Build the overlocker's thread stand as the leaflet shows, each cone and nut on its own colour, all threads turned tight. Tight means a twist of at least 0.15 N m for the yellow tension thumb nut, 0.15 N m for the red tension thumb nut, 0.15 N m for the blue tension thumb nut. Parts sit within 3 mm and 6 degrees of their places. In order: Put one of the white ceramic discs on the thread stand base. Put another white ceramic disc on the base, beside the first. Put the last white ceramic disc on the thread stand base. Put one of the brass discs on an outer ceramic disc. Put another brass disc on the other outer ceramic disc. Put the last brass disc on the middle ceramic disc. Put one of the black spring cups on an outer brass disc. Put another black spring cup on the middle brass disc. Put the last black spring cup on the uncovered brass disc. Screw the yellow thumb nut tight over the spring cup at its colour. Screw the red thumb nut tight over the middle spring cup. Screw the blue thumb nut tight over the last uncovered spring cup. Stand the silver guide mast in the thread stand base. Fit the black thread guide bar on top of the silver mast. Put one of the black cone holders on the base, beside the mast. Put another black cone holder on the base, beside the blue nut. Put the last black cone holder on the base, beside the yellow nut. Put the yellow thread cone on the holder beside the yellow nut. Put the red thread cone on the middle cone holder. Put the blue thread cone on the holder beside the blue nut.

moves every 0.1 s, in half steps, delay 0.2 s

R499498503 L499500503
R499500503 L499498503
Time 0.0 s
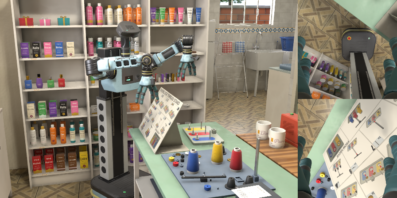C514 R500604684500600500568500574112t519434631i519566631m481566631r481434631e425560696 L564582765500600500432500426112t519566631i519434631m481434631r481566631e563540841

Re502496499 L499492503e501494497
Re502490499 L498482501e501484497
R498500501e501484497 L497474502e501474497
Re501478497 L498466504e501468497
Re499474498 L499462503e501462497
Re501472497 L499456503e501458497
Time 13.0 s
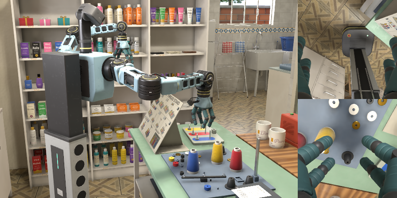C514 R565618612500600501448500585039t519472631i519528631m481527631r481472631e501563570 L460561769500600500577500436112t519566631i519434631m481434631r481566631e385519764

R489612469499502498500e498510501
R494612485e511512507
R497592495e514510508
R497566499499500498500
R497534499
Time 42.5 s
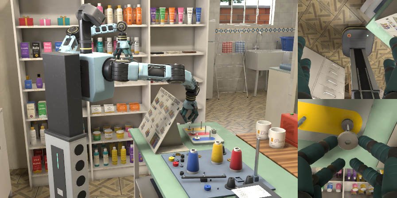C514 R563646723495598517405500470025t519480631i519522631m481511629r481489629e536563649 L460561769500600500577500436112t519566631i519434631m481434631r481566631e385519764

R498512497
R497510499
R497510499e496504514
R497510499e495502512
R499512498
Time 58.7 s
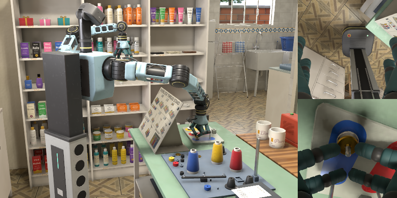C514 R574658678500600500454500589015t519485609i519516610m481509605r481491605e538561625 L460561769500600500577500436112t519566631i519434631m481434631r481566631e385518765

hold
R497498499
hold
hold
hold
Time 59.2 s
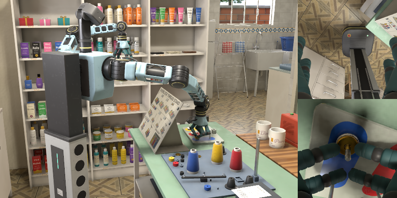C514 R574659678500600500454500589015t519484609i519516609m481509605r481491605e538562626 L460561769500600500577500436112t519566631i519434631m481434631r481566631e385518765

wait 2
Rt500503498i500494496
Rt500501500i500498499
Rt500499500i500501500m500501500r500499500
Rt500496500i500504500m500504500r500496500
Rt500494500i500506500m500507501r500493501
Rt500493500i500508500m500512502r500488502
Ri500505500m500511503r500489503
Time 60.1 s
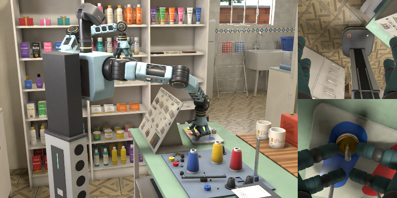C514 R574659678500600500454500589020t519482609i519518609m481511605r481489605e538562625 L460561769500600500577500436112t519566631i519434631m481434631r481566631e385518765

Rm500508503r500492503
Rm500505502
hold
Rr500498501
hold
hold
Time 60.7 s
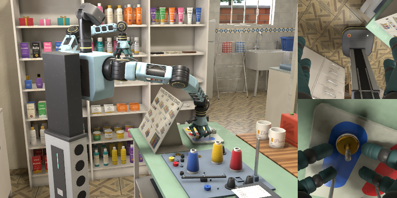C514 R574659678500600500454500589031t519476609i519524609m481524609r481477609e538562625 L460561769500600500577500436112t519566631i519434631m481434631r481566631e385518765

R499478498t500498501i500502501m500502502r500498501
R498458497500502500500
R497434488500508500500m500502501
R495424471500516500500m500501500
R492448438500526500500
R488482408500532500500
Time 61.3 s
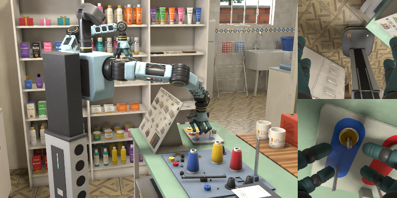C514 R574651677500600500457500590035t519474610i519525610m481525610r481475610e538559622 L461561769500600500577500436112t519566631i519434631m481434631r481566631e385518765

R487510390500538500500
R489518384499540503500
R489520384499542503500
R487520385498542501500
R487522385500540500500
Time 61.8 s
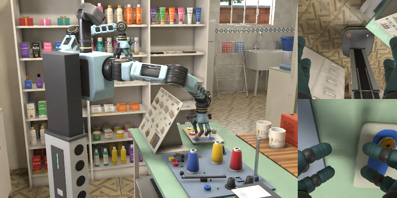C514 R572649656500600500483500599035t519474610i519526610m481526610r481475610e532557603 L461561769500600500577500436112t519566631i519434631m481434631r481566631e385518765

R485522386500538500500
R487522390500534500500
R488524399498530501500e462504458
R492526422498520501500
R494524453500512500500
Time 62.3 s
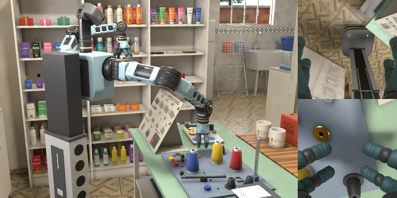C514 R569654630500600501513499599035t519474610i519526610m481526610r481475610e523558587 L460561769500600500577500436112t519566631i519434631m481434631r481566631e385518765

R496516477
hold
hold
hold
R496508500
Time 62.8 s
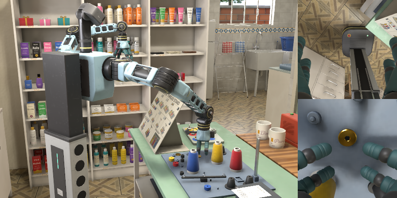C514 R569659621500600501521500598035t519474610i519526610m481526610r481475610e519558583 L461561769500600500577500436112t519566631i519434631m481434631r481566631e385518765

R496518500
R496522500
R497520499
R497518499
R498514501
hold
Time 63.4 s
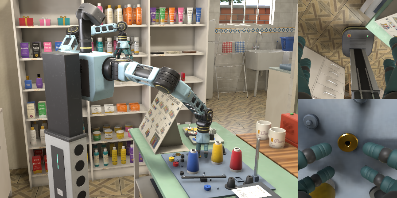C514 R568662621500600500521500598035t519474610i519526610m481526610r481475610e521558585 L461561769500600500577500436112t519566631i519434631m481434631r481566631e385518765

R497502499
R497500499
Rt500505499i500495499m500495499r500505499
Rt500511499i500489499m500489499r500511499
Rt500511499r500511499
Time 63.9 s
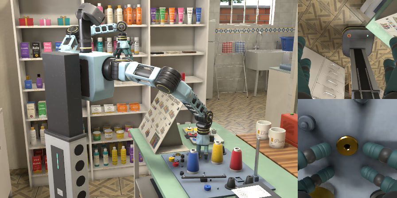C514 R568664621500600500521500598035t519474610i519526610m481526610r481475610e522559586 L460561769500600500577500436112t519566631i519434631m481434631r481566631e385518765

Rt500505500i500494500m500495500r500505500
Ri500499500m500497500r500502500
Rt500502499i500497498m500499499r500501499
Rt500503498i500495497m500497498r500503498
hold
Rt500503498i500495497m500497498r500503498
Ri500496498r500502499
hold
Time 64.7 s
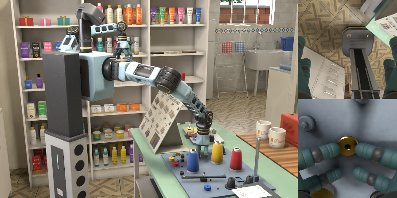C514 R568664621500600500521500598016t519484609i519517609m481515608r481486608e522559586 L460561769500600500577500436112t519566631i519434631m481434631r481566631e385518765

hold
R498486501499502498500
R497470506499504498500
R496452530500510500500
R495440559500518500500t500504499i500494498m500499500r500501500
R495446591500526500500t500504498i500494497m500498499r500502499
R494458614500532500500t500505498i500493496m500497499r500503499
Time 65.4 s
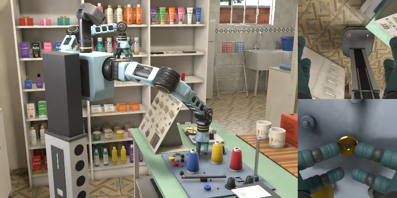C514 R568660623500600500523500597016t519484609i519516609m481512607r481488607e520558585 L461561769500600500577500436112t519566631i519434631m481434631r481566631e385518765

R494472626500536500500
R493478629500540500500
R493482629500542500500
R491484628501544502500
R492484630503544501500
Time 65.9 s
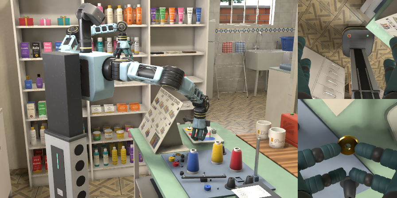C514 R568651648500600499547500588015t519485609i519516609m481510606r481491606e528558594 L461561769500600500577500436112t519566631i519434631m481434631r481566631e385518765

R492484630502544499500
R492484630502542499500
R492484630502542499500
R492484630502540499500
R492486627501538497500
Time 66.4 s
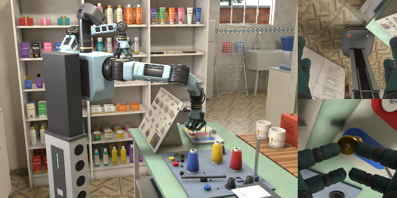C514 R567648677499600499574501567015t519485609i519516609m481509606r481491606e537559616 L461561769500600500577500436112t519566631i519434631m481434631r481566631e385518765

R491490625501534497500
R492498618502530499500
R494512589502522499500
R495524556
R498520524501506497500
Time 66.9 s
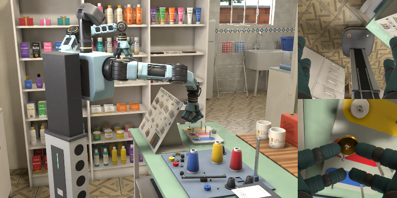C514 R566646707499600499591501542015t519485609i519516609m481509606r481491606e537562642 L460561769500600500577500436112t519566631i519434631m481434631r481566631e385518765

Re494502517
hold
hold
R499498498502498499500
hold
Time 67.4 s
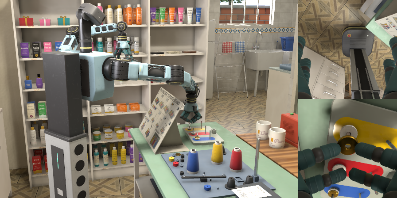C514 R565650714500600499593501537015t519485609i519516609m481509606r481491606e535564651 L460561769500600500577500436112t519566631i519434631m481434631r481566631e385518765

hold
hold
hold
R498500497
R500502496
R500504496
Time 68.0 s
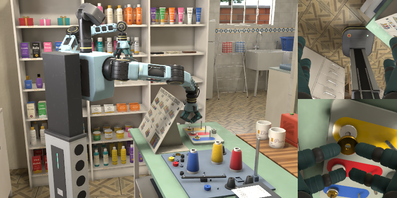C514 R566650714500600500593500537015t519485609i519516609m481509606r481491606e535564650 L460561769500600500577500436112t519566631i519434631m481434631r481566631e385518765

R498508497
R496510498
R497510499
R499510498
R499512498
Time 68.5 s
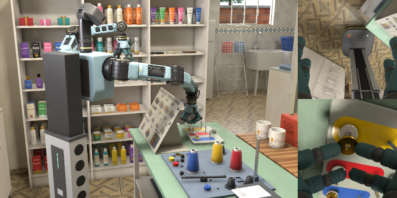C514 R566652714500600500593500537015t519485609i519516609m481509606r481491606e535565650 L460561769500600500577500436112t519566631i519434631m481434631r481566631e385518765

R498514497
R496512498
R499510498
R499512498
R498512497
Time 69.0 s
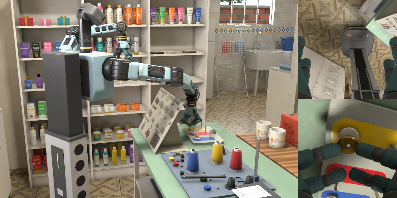C514 R566655714500600500593500537015t519485609i519516609m481509606r481491606e534567651 L460561770500600500577500436112t519566631i519434631m481434631r481566631e385518765

R496512498
R498512497
R499512498
R499512498
R498512497
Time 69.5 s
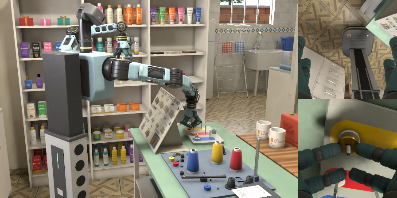C514 R566658714500600500593500537015t519485609i519517609m481509606r481491606e533568653 L460561770500600500577500436112t519566631i519434631m481434631r481566631e385518765

R498508497
hold
R499498498
hold
hold
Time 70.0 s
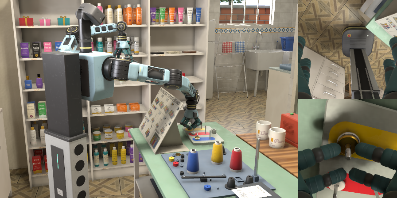C514 R566659714500600500593500537015t519485609i519517609m481509606r481491606e533570653 L460561769500600500577500436112t519566631i519434631m481434631r481566631e385518765

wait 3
Rt500503498i500496498
Rt500499500i500499500
Rt500498500i500502500m500502500r500498500
Rt500495500i500505500m500505500r500495500
R496498498t500491500i500509500m500512501r500488501
Rt500493500i500506500m500512502r500488502
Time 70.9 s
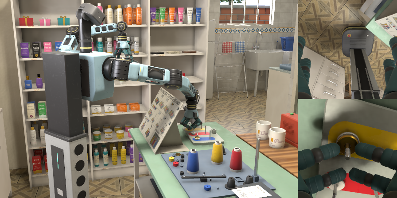C514 R566659714500600500593500537017t519484609i519517609m481510606r481490606e533570653 L460561769500600500577500436112t519566631i519434631m481434631r481566631e385518765

Rm500509503r500490503
Rm500505502
hold
Rm500502501
hold
hold
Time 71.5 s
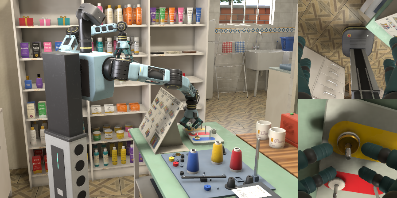C514 R566659714500600500593500537032t519476609i519524609m481523608r481477609e533570653 L460561769500600500577500436112t519566631i519434631m481434631r481566631e385518765

R498478497t500499501i500502501m500502501r500498501
R498454492500502500500
R501428474497510499500
R503416454497522499500t500499500
R507428424493542500500
R509450404490560499500
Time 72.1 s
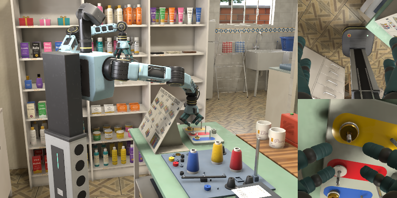C514 R566650711501600500594500534034t519475610i519526610m481525610r481475610e535566649 L460561770500600500577500436112t519566631i519434631m481434631r481566631e385518765

R511478395487572501500e508476430
R510496397487576501500e505484444
R510508402486576504500
R510510406486576504500
R511512411487576505500
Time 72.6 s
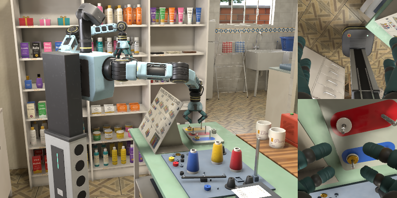C514 R568643692500600493600500491035t519474610i519526610m481525610r481475610e538558632 L460561769500600500577500436112t519566631i519434631m481434631r481566631e385518765

R509510412488576507500
R508510414491574508500
R506510414491574508500
R505512412491574508500
R502512411492574509500
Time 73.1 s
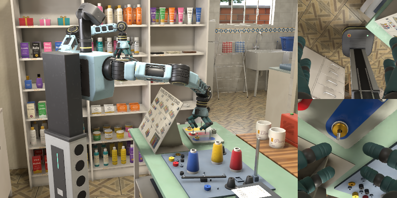C514 R571646670487598488573501432035t519474610i519526610m481525610r481475610e537559621 L460561769500600500577500436112t519566631i519434631m481434631r481566631e385518765

R496512410493574511500
R493512407495574512500
R482512402497574511500
R467514399498572513500
R444514403500566512500
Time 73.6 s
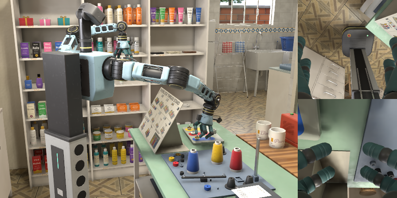C514 R570649649473596494522500402035t519474610i519526610m481525610r481475610e534560609 L461561769500600500577500436112t519566631i519434631m481434631r481566631e385518765

R421514416501554509500
R400512442501534506500
R383510466e444490426 Le502500499
R377510483
R384512491
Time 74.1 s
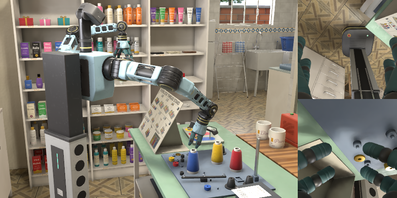C514 R554652631467594507479500402035t519474610i519526610m481525610r481475610e524557589 L460561769500600500577500436112t519566631i519434631m481434631r481566631e385518765

R411518494
R440520496
R469514499
R486506499
R496500500500500500500
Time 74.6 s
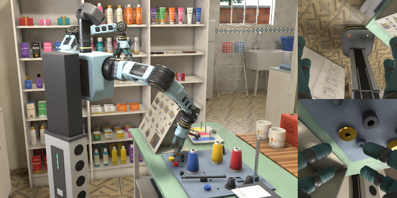C514 R534656629467594507479500402035t519474610i519526610m481525610r481475610e515556579 L460561769500600500577500436112t519566631i519434631m481434631r481566631e385518765

hold
hold
R497510502500498500500
R497520502500496500500
R497524502500496500500
R498522501
